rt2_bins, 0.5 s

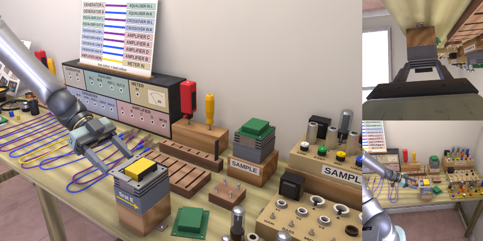R 437 -196 136, 0 -87 -50, 100 -1 0, 68. Camera 22 -727 539, 72 56 -41, 61 -79 -3

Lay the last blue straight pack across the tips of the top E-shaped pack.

0 128 109 128 128 128 128 97
